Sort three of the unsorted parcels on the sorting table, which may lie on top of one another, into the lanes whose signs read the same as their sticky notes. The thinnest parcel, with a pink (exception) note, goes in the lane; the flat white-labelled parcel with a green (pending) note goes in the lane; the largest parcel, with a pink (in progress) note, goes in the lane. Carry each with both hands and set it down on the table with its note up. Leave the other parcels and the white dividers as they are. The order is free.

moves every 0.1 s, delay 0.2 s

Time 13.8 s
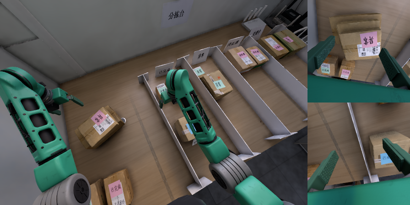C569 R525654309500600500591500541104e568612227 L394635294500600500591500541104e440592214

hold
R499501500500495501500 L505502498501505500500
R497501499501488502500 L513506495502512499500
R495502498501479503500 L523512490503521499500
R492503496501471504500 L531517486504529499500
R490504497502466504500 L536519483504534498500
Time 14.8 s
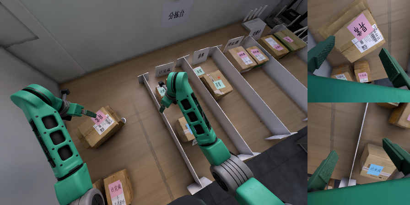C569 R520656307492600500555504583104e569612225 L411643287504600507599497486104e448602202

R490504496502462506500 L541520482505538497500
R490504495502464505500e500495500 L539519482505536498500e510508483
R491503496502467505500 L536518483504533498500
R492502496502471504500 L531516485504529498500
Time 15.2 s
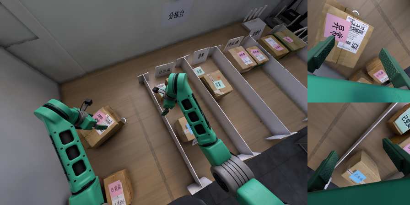C569 R516658305485599497507504600104e569612225 L427651279512599510579496439104e456608190

R494503497502476503500 L527514486504524498500
R495502497501481503500 L520510490503519499500
R497501499501486502500 L515507493502514499500
R498500499500491501500 L510505496501509499500
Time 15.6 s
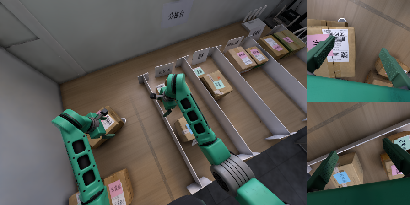C569 R513659304482598493469501595104e569611226 L439658274517598509551499414104e461612182

R499500499500496501500
L501501499
hold
hold
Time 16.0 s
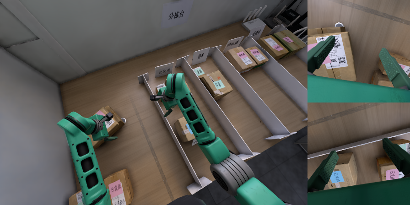C569 R512659304481598491459500591104e568611226 L442659272519598509541500409104e462613179

B501501501
B506504510
B514509526
B523516543
B531522557
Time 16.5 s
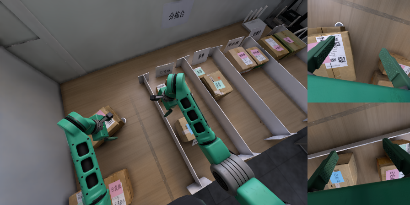C569 R513660303481598491459500591104e568611226 L442660272519598509541500409104e462613179

B536525566
B538527569
B536526567
B533524561
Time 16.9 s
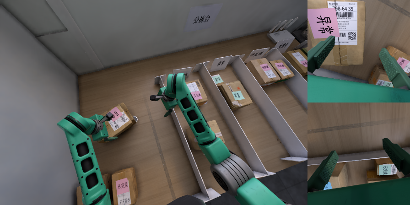C569 R513659304481598491459500591104e568611226 L442659272519598509541500409104e462613179

B526519550
B519513535
B509506518
hold
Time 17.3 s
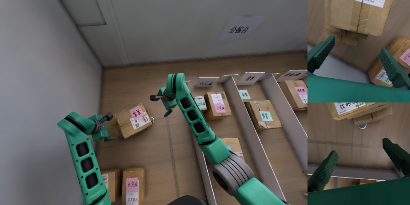C569 R512659304481598491459500591104e569611226 L442659272519598509541500409104e462613179

hold
hold
hold
hold
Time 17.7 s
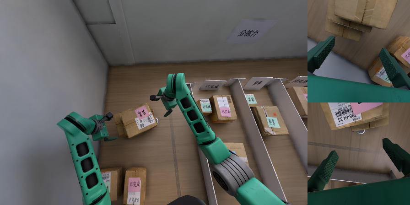C569 R513660303481598491459500591104e568611226 L442660272519598509541500409104e462613179

R497512500500500500460 L501512501500500500460
R493525500500499500460 L501525503500500500460
R491538499500499500460 L502538503500499500460
R491541500 L502541504
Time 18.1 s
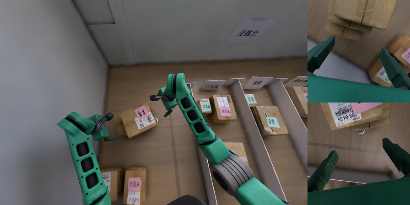C569 R512660304481598491459500591104e568611226 L442660272519598509541500409104e462613179

R493540500501500500460 L503540503500500500460
R494535500501500500460 L502535502500500500460
R496527500501500500460 L502528501500500500460
R498520499500500500460 L501520501501500501460
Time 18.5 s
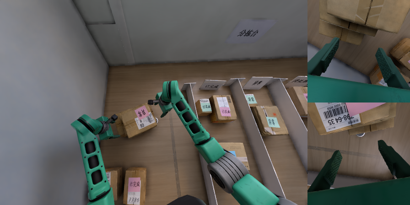C569 R509676303481598491458500591079e568615227 L443676273519598508542500409080e462617179

R500511500500500500460 L501511500501500501460
R500504500500500501460 L500504500501500500460
R500500501500500501460 L500501500500500500460
R500500500500500500466 L500500500500500500465
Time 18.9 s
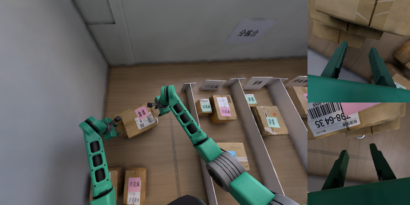C569 R508684303482598491458500591043e567617227 L443684274519598509542500409044e463619179

R500500500
hold
hold
R497500498 L504500502
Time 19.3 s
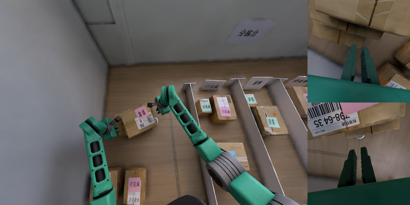C569 R508684303481598491458500591007e567617227 L443684274519598509542500409008e463619179

R488500494 L513500506
R480500490 L521500509
R477500489 L522500510
R481500491 L519500509
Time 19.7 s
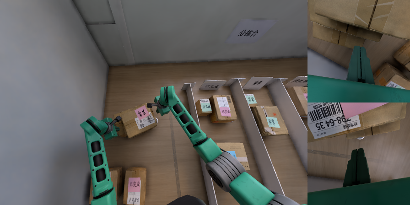C569 R506685302481598491458500591000e567617227 L445684275519598509542500409000e463619179

R487500494 L513500507
R491499496 L509500504500500499500
R492500496 L508500503500500498500
R494500497 L506500502
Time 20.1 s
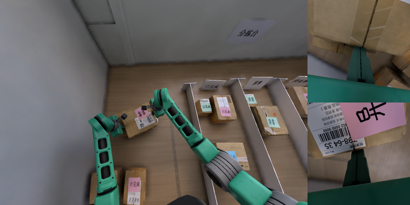C569 R500685300482598492458500591000e565617227 L452685278518598509542501409000e464619181

R495500497499500502500
L505500501
hold
hold
